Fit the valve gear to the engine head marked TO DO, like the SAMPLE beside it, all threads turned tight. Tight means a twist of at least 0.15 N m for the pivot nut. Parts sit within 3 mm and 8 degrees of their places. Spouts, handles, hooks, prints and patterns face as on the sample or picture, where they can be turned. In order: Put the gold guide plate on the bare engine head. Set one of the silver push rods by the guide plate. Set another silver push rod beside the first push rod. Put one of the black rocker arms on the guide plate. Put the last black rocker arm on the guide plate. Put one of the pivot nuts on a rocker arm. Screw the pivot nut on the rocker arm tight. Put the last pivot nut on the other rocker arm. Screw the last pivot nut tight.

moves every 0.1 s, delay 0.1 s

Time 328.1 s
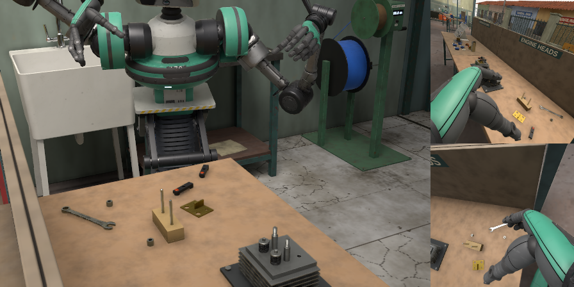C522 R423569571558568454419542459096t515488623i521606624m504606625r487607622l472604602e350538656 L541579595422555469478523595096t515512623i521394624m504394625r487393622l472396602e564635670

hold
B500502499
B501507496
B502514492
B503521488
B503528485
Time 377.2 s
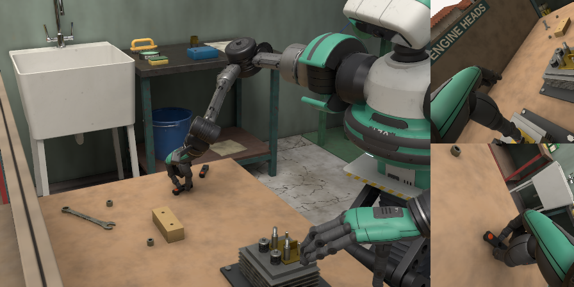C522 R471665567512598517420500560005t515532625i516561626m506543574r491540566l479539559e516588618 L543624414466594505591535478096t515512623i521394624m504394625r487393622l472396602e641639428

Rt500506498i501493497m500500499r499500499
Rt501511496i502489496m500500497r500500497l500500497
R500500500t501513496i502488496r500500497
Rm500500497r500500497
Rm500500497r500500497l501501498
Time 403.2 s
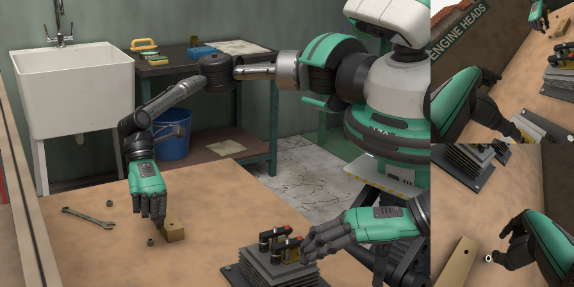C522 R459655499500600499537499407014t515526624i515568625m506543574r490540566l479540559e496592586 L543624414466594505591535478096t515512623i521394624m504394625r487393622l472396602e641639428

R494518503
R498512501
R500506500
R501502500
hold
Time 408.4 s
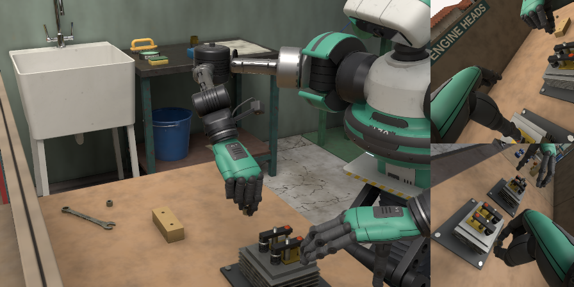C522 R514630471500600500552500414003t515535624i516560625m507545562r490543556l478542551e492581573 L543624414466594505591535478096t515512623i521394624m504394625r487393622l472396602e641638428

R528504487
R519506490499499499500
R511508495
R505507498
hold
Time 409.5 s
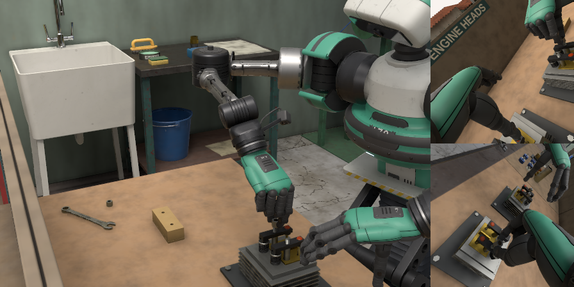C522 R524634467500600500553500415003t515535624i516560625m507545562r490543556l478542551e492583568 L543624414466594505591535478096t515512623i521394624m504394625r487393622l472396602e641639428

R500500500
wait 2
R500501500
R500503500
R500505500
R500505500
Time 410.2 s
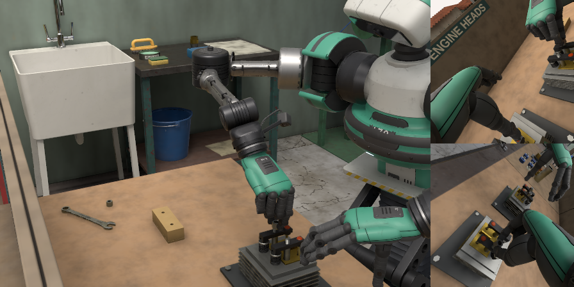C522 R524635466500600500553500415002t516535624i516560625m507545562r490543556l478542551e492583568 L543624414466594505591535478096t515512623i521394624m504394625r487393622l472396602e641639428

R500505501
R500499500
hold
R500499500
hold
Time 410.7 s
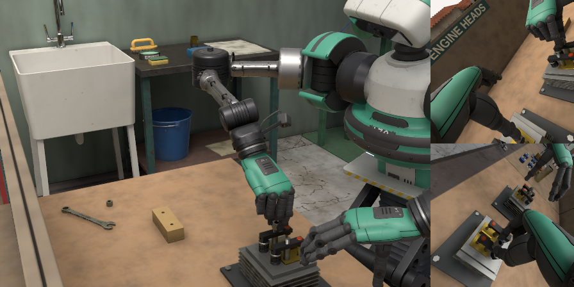C522 R524635466500600500553500415002t515535624i516560625m507545562r490543556l478542551e492583568 L543624414466594505591535478096t515512623i521394624m504394625r487393622l472396602e641639428

hold
hold
R500499501500508501500
R500499501500517501500
R500500501500530501500
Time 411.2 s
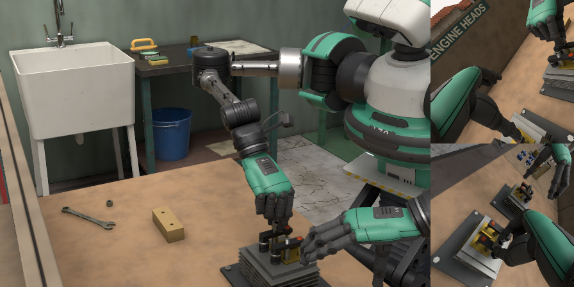C522 R523635467499600500543500410002t515535624i516560625m507545562r490543556l478542551e492582569 L543624414466594505591535478096t515512623i521394624m504394625r487393622l472396602e641639428

R501501501500540500500t503509497
R501500501500547500500e500508498
R501499500499552500500
R501499499499556500500
R501499499499559500500
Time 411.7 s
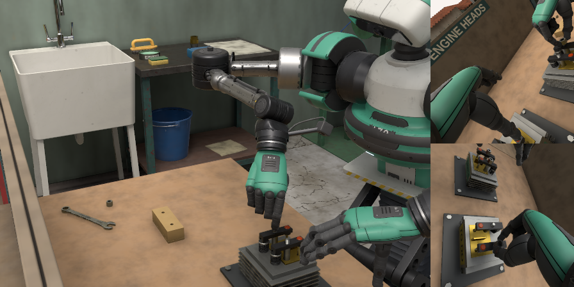C522 R523635467500600500464500407003t517535624i516559625m507545562r490543556l478542551e492583566 L543624414466594505591535478096t515512623i521394624m504394625r487393622l472396602e641638428

R501499499500554500500t501510497
R501500500500541501500e505496458
R500500500501526501500
R500500501501512501500
hold
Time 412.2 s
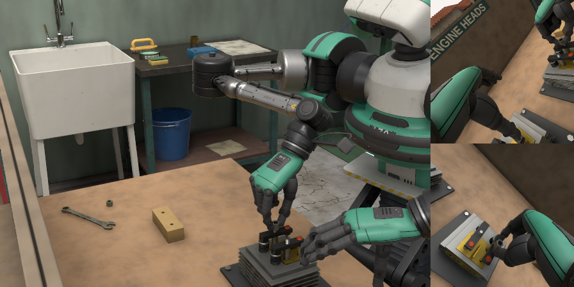C522 R523635467499600500416499445003t517535624i516559625m507545562r490543556l478542551e493583549 L543624414466594505591535478096t515512623i521394624m504394625r487393622l472396602e641639428

hold
hold
R499500501500508500500
R499500502500518499500
R499500501500530499500t500510497e508490473
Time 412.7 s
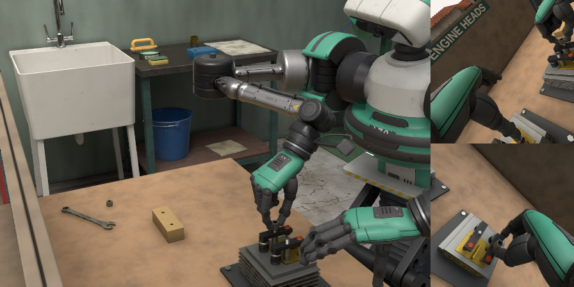C522 R523635467500600500411500455003t517535624i516559625m507545562r490543556l478542551e494583547 L543624414466594505591535478096t515512623i521394624m504394625r487393622l472396602e641639428

R500500500500539499500e513474464
R500499500500544501500e518464461
R500499500500546501500e522463463
R500499500500546500500e525463467
R499499500500545500500t500508498i500494498e526467471
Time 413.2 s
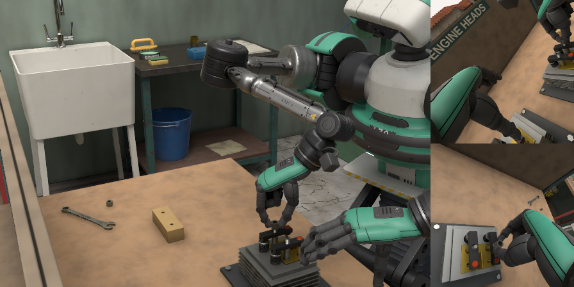C522 R523636467500600500404500527003t516534624i516559625m507545562r490543556l478542551e502568529 L543624414466594505591535478096t515512623i521394624m504394625r487393622l472396602e641639428

R499499500500538500500t500503499i500498499e522474478
R499499500500529500500t501500500i500501500e518480486
R500500500500516499500t501499500i501501500
R500499500t500498500i500502500
Rt500498500i500502500
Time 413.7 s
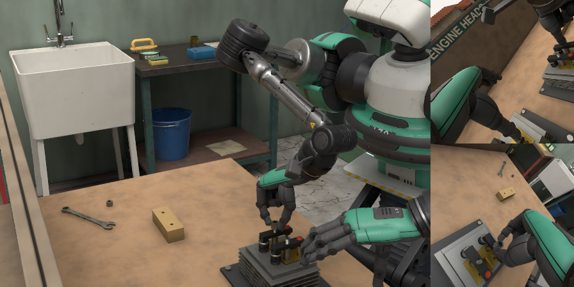C522 R523635467500600500424500565006t516532624i517561625m507545562r490543556l478542551e509560522 L543624414466594505591535478096t515512623i521394624m504394625r487393622l472396602e641639428

R500499501500500500500t500496500i500504500m500499502r500499501l500499501
Rt499496500i499504500m500499506r500499502l500498504
Rr500498506l500499503
R500500500500498500500i499502500m500500506r500499504l501498503
R500500501500492500500r500497504l501499504
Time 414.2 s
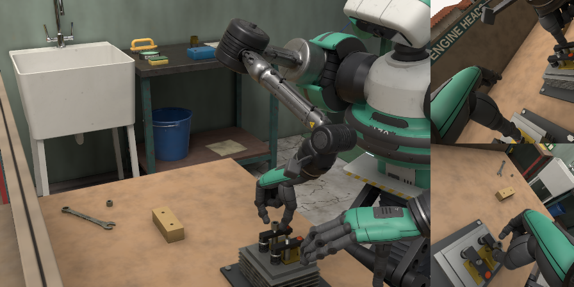C522 R523635467500600500423500564013t515528624i515566625m507544568r490541561l478540555e509560523 L543624414466594505591535478096t515512623i521394624m504394625r487393622l472396602e641639428

R500500501500483500500m500501503r500498503e499491507
R500500501500466500500m500500502r500499503l500501503
R500500500500452500500m499500502l500500502
R500500500500444500500r500501501
R500500499500442500500m500500502r500501501e484490540
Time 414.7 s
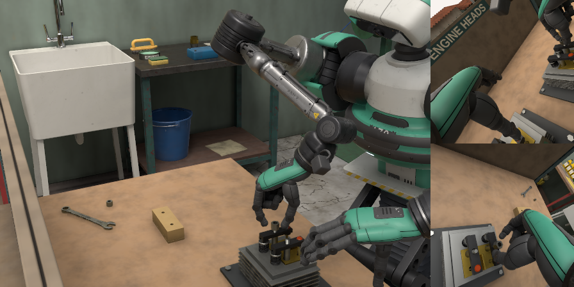C522 R523636467500600500400500507013t515527624i515567625m506544572r490539565l478539559e505556532 L543624414466594505591535478096t515512623i521394624m504394625r487393622l472396602e641639428

R500499499500442500500r500501501
R500499500500442500500e483500551
R500500500500442500500
R500500500500442500500e487508553
R500499500500446500500
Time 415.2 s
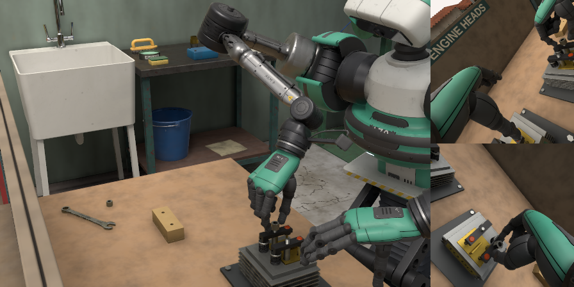C522 R523636467500600501442501418013t515527624i515567625m506544574r490540566l478539560e498556556 L543624414466594505591535478096t515512623i521394624m504394625r487393622l472396602e641639428

R500499500500451499500e497503533
R500500500500456499500e500499521
R499499499499460499500
R499499498499463499500e492522510
R499499498499463499500e486542507
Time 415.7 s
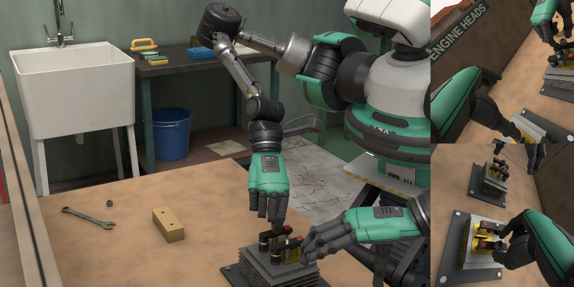C522 R524635467500600501515501401013t515527624i515567625m506544574r490540566l478539560e496559567 L543624414466594505591535478096t515512623i521394624m504394625r487393622l472396602e641639428

R500500500500460500500e486553502
R500501501500457500500e490551492
R500501501500453500500
R501500500500447500500
R502500500500443500500
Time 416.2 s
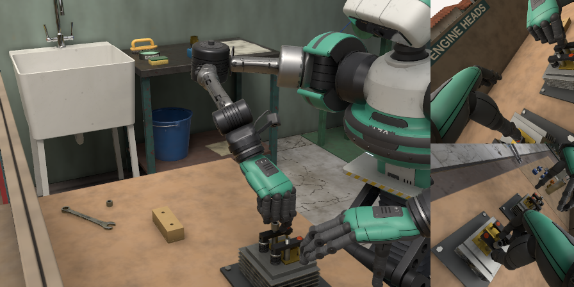C522 R524636467500600501580501440013t515527624i515567625m506544574r490540566l478539560e492580561 L543624414466594505591535478096t515512623i521394624m504394625r487393622l472396602e641639428

R502500500500441500500
R501500500500449500500
R500500500500462500500e508501465
R500499501501478501500
R500499501501490501500
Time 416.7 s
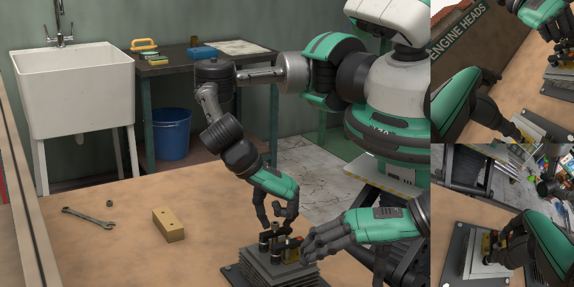C522 R524635467501600500599499512013t515527624i515567625m506544574r490540566l478539560e495584543 L543624414466594505591535478096t515512623i521394624m504394625r487393622l472396602e641639428

hold
hold
hold
R500500500500498500500t500505500i500496500
R500500500499497500500
R500500500499507500500i500496500
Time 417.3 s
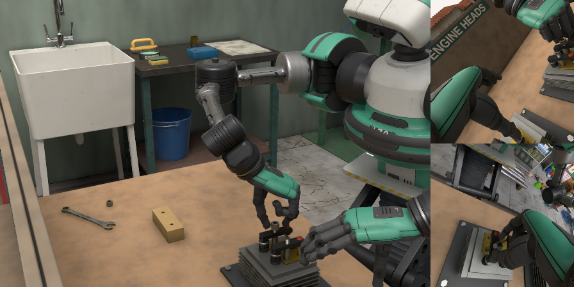C522 R524635467500600500599500517008t515531624i515564625m506544574r490540566l478539560e495584541 L543624414466594505591535478096t515512623i521394624m504394625r487393622l472396602e641639428

R500500500500521501500t500504500i500496500
R500500500500538500500t500499500i500496500e492497533
R500500500500550500500i500495500
R499500500499557500500i500495500e494490548
R499500500499558500500t501506499i501497499
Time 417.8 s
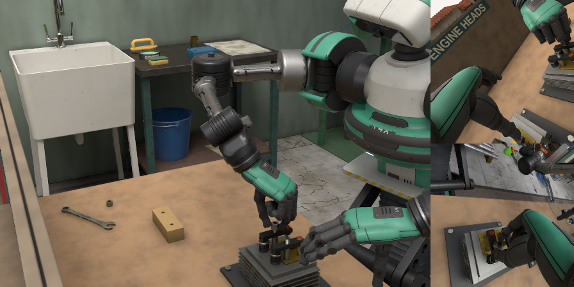C522 R524636467499600501588501452007t515530625i516560626m506544574r490540566l478539560e492582557 L543624414466594505591535478096t515512623i521394624m504394625r487393622l472396602e641639428

R499499500499553500500t501511498i502493497m500499498r500500498l501501498e500479537
R499499500499548499500t501514496i502489495m500500497r500500497l501500497
R500499500499545500500m500500497l501500497e504473516
R500499500499543500500t502512496i502488496m500500497r500500497l501500497
R500499500499542500500i502488496m500500497r500500497e504475501
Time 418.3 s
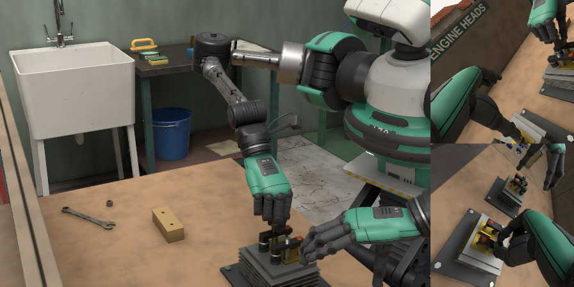C522 R524636467500600501523501403002t515534624i516558625m507544570r490540562l479539556e493571569 L543624414466594505591535478096t515512623i521394624m504394625r487393622l472396602e641638428

R500499500500544500500m500500497l500500498
R500499500500547500500i501488496m500500497r500500497l500500498
R499499500499550500500
R499499500499553500500m500500497r499501497l500501498e503493461
R499499500500557500500
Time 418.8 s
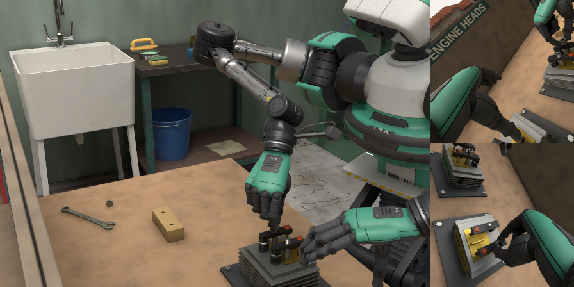C522 R523636467501600500444500417002t515534624i516558625m507544566r490540558l479540553e494566560 L543624414466594505591535478096t515512623i521394624m504394625r487393622l472396602e641639428

R500499500500559501500m500500497e512492442
R500499500500559501500i501489496m500501498r500501499l500501499
R500499501501559500500e517502447
R500500501501559499500e522494452
R500499501501559500500t504513496r500502499l500501499e527484457 Le501500500
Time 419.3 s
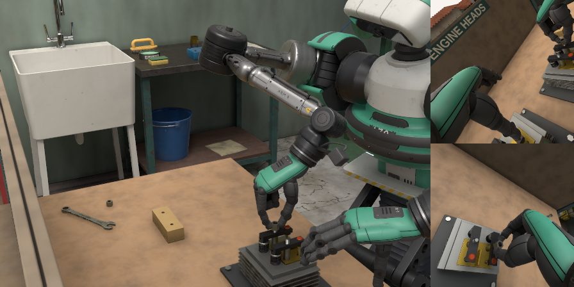C522 R523636467501600499400501505003t514533624i516558625m507545563r490541556l478541551e501564533 L543624414466594505591535478096t515512623i521394624m504394625r487393622l472396602e641639428

R501499501501555500500t502509498i501493498r500501500e523490466
R501499501501543500500t500502500i500499500r500499500l500499500e516496477
R500499501500529499500t500499500i500501500l500499501e512495487
R500499501500515500500t500499500i500501500
Rt501499500i500502500
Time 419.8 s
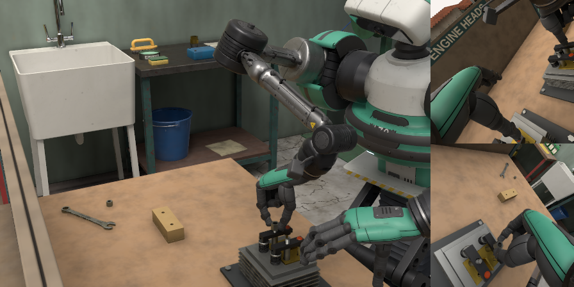C522 R523636468499600500424500565006t514531625i516559625m507545563r490541556l478541551e509560523 L543624414466594505591535478096t515512623i521394624m504394625r487393622l472396602e641638428

Rt501498500i500503500
Rt500495500i499505500m500500502r500499502l501500501
Rt500496500i499505500m500501504r500500504l501499504
Rt500498500i499504500m500499504r500499503l501499503
R500500500500498500500m500498507r500500506l501498503
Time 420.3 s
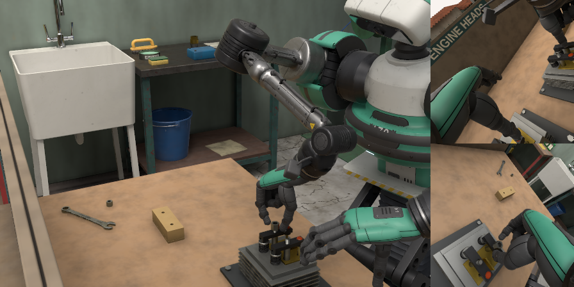C522 R523636468499600500424500565014t514527625i515565625m507545566r490540560l478540555e509560522 L543624414466594505591535478096t515512623i521394624m504394625r487393622l472396602e641638428

R500500500500491499500i500501500l500499504
R500500500500481499500m499501504r500500504
R500499500500465500500m499500502l500500503e494489516
R500499500500451500500m500500502r500500502
R499499500500444500500m500500502e487488533
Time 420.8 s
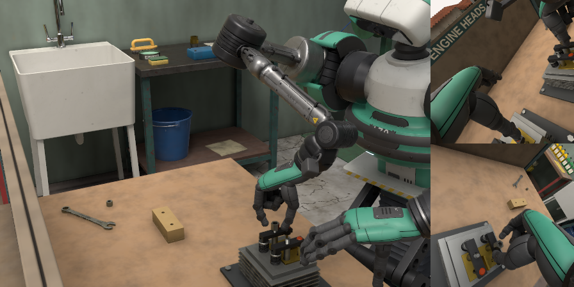C522 R523636467501600500403500525013t514527625i515567625m506543573r490540565l478539559e507557528 L543624414466594506591535478096t515512623i521394624m504394625r487393622l472396602e641639428

R499498500500443500500
R500499500500442500500e484493546
R501500500500442500500
R501500499499442500500e484505554
R500500499499444500500
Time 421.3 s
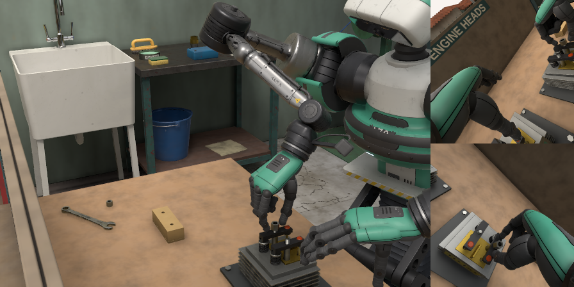C522 R524636467500600501428501431014t514527625i515567625m506544574r490540566l478539560e499555552 L543624414466594505591535478096t515512623i521394624m504394625r487393622l472396602e641639428

R499499500499447500500
R500500501500450500500e497502534
R500500500500455499500
R500499499500460499500
R499499498499464499500
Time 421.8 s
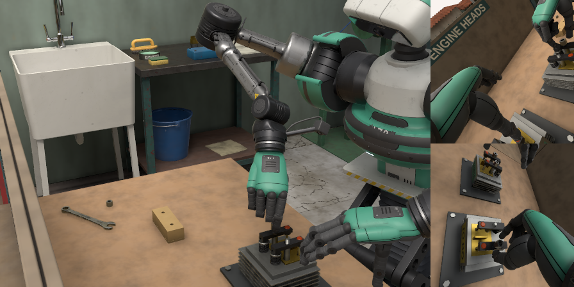C522 R524636467500600501504501400014t514527625i515567625m506544574r490540566l478539560e497557566 L543624414466594505591535478096t515512623i521394624m504394625r487393622l472396602e641639428

R499499498499463500500e488537505
R500500499500461500500e486552501
R500501501500459499500e489551495
R500501501500454500500
R501500500500447500500
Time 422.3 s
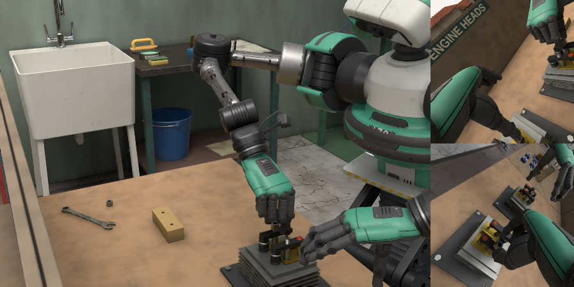C522 R524636467500600500567500426014t514527625i515567625m506544574r490540566l478539560e492577565 L543624414466594505591535478096t515512623i521394624m504394625r487393622l472396602e641639428

R502500500500443500500
R501500500500442500500t501502500i500499500e506510452
R501500500500442500500t500506500i500495500
R501499500500442501500t500506500e514500448
R501500501500451501500t500505500i500495500
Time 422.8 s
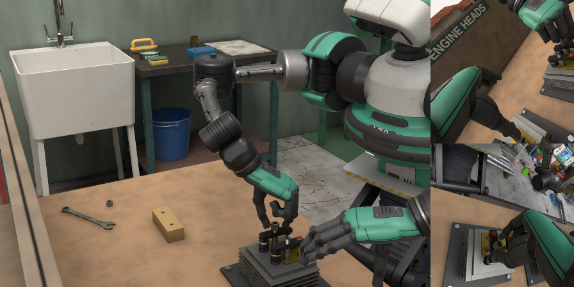C522 R524636467501600499599499516008t515530625i515563626m506544574r490540566l478539560e495583542 L543624414466594505591535478096t515512623i521394624m504394625r487393622l472396602e641638428

R500500501501464501500t500500499i500495500
R500500501501484501500i500495500
R500500500500504502500i501494500
R499500500500527502500i501494500e492497520
R499500500500545501500t500501500i500498499
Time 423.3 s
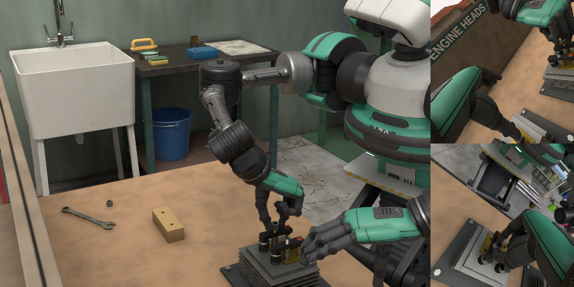C522 R524636467500600500595500532006t515530624i516557626m506544574r490540566l478539560e496583537 L543624414466594505591535478096t515512623i521394624m504394625r487393622l472396602e641638428

R499500500500555500500t501506499i501493497m500500499r500500499l500501499e486495548
R498501500500558500500t502511497i502489495m500500497r500500497l501500497
R498500499500559500500t502513496i502487495l501501497e492490551
R498499500499559500500t502512497m500500497r500500497
R499499500499554500500m500500497r500500497l501500498e500479538
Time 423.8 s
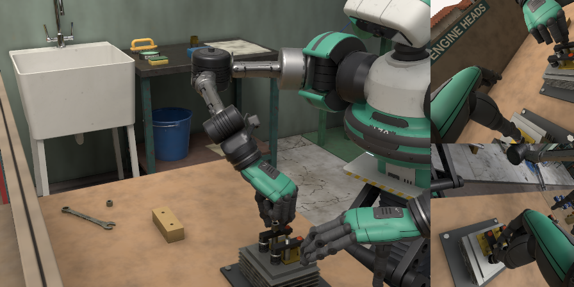C522 R524636467500600501579501439004t515532624i516557625m506544571r490540563l479540557e492580561 L543624414466594506591535478096t515512623i521394624m504394625r487393622l472396602e641639428

R499499501499548500500t501510497m500500497r500500497l500500498e503472529
R499499501499544500500m500500497r500500497l500500498
R499499501499542500500
R500499501500541500500m500500497r500501497l500501498
R500500501500542500500e500502498 Le500499500
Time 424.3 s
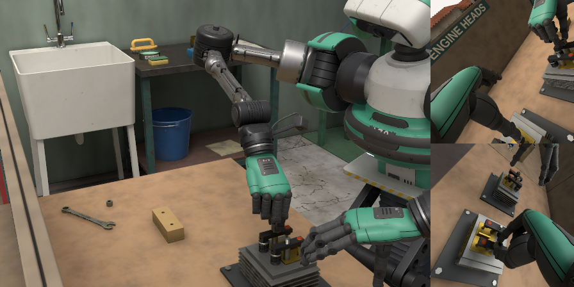C522 R524636467501600501513501401004t515532624i516557626m506544567r491540559l479540554e494568569 L543624414466594505591535478096t515512623i521394624m504394625r487393622l472396602e641639428

R500500501500547501500m500500497l500501498e496516490
R499500501499552501500m500500497r499501498
R500499501499556501500
R500499501500558501500e505492451
R501500501500559501500e510491443
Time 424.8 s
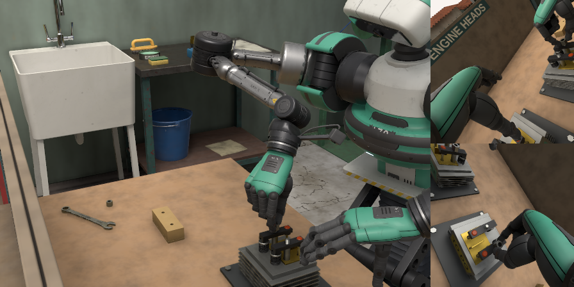C522 R523636467501600500431501428004t515532624i516557626m506544563r490542556l478541552e493571556 L543624414466594505591535478096t515512623i521394624m504394625r487393622l472396602e641638428

R501500502500558501500i502486495m500501500r500502499l500501499e515489443
R501499502500558501500e519493445
R501499502501558501500e525482449
R502500501501558501500e531471453
R502499501501556501500t501508498i502490497e529476462 Le501499501
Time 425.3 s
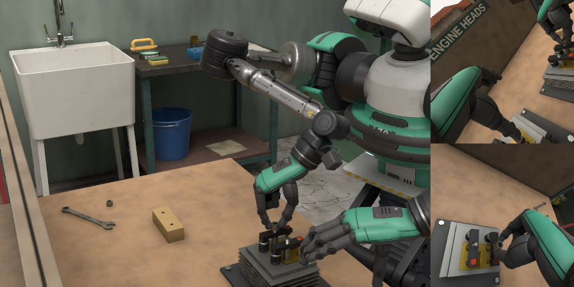C522 R523636467501600500402501520004t515532624i516557626m506545563r490543556l478542551e503563530 L542624414466594505591535478096t515512623i521394624m504394625r487393622l472396602e641638428

R502499501500546501500t500503499i500497499
R501499501500532500500t500499500i500501500e511498485 Le500501499
R500499501500517500500t500498500
Rt500498500i500501499
Rt500498500i500502500
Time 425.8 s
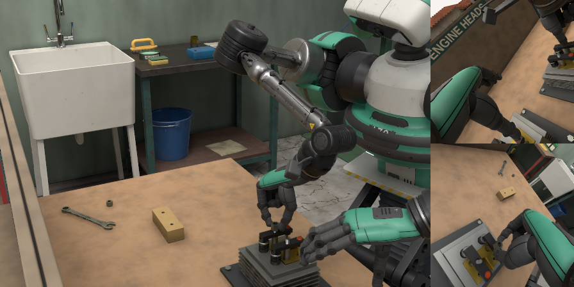C522 R523636468500600500424500564007t515530624i516559626m506545563r490543556l478542551e509561523 L543624414466594505591535478096t515512623i521394624m504394625r487393622l472396602e641638428

Rt500495500i499506499m500499502r500499501l500499501
Ri499508500m500500502r500499502
Rt500498501i499505500m500499504r500498506l501498505
R500500500m500499507r500499504l501499504
R500500500500493500500r500499506l501499506
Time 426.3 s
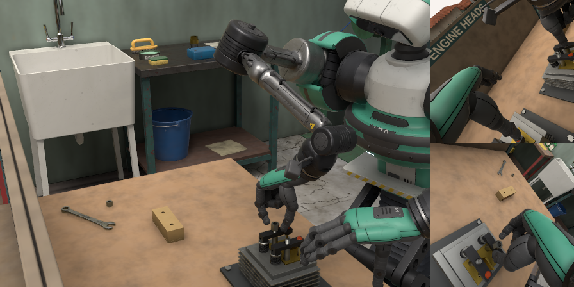C522 R523636468500600500423500564014t515526624i515567625m507544568r490541560l478540555e509561523 L543624414466594505591535478096t515512623i521394624m504394625r487393622l472396602e641638428

R500500500500484500500t500501500m500501504r500499505
R499499499500468500500m500500502r500499504l501499503e495489514
R499499499500453500500m500500502l500500501
R499499500500444500500r500500501l500500501
R500500500500442500500m500500502e484490540
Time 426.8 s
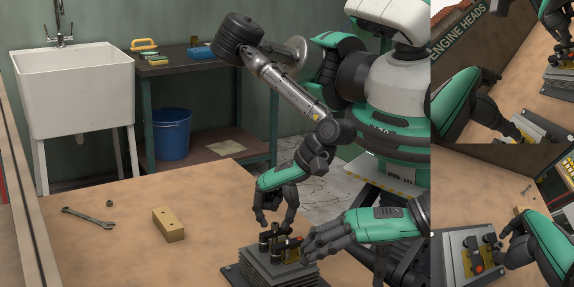C522 R523636467500600500400500508014t515527624i515567626m507544573r490540566l479539559e505557531 L543624414466594505591535478096t515512623i521394624m504394625r487393622l472396602e641638428

R500499500500442500500
R500499500500442500500e483499551
R500499500500443500500
R501500500500443500500e487507552
R501500500499446500500
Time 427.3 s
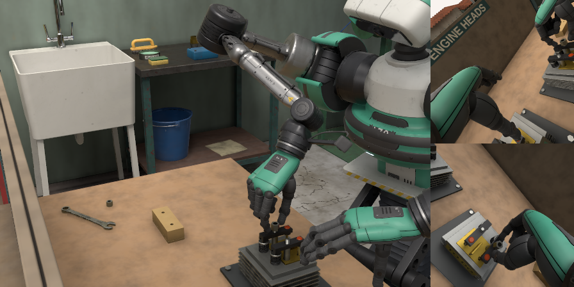C522 R523636467500600501440501420013t515527624i515567626m507544574r490540566l479539560e498557556 L543624414466594505591535478096t515512623i521394624m504394625r487393622l472396602e641638428

R500499499499450499500e497502535
R499500500500455499500
R499499499500460499500
R500499499499463499500
R500499498499464500500e490530506
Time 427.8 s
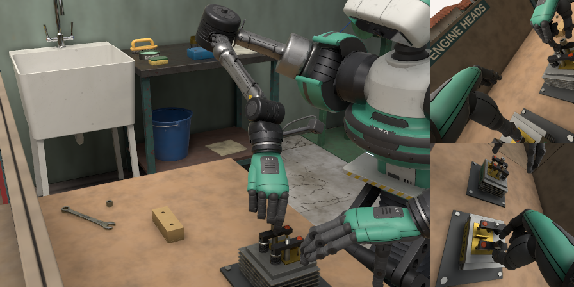C522 R524636467500600501513501401013t515527624i515567625m507544574r490540566l479539560e496559567 L543624414466594505591535478096t515512623i521394624m504394625r487393622l472396602e641638428

R500499499499462500500e488545501
R500500501500459500500e489551495
R500501501500455500500
R501501500500449500500
R501500500500444500500
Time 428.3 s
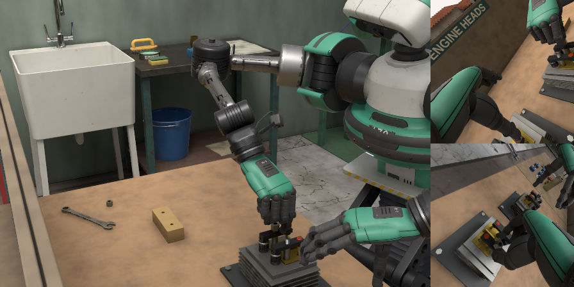C522 R524636467500600500577501436013t515527624i515567625m507544574r490540566l479539560e492579562 L543624414466594505591535478096t515512623i521394624m504394625r487393622l472396602e641639428

R502500500500442500500e505512453
R501500500500441500500t500505500i500494500
R501499500500441500500e513502449
R501500501501447500500t500505500i501494500
R500500501501460501500t500499500i501494500
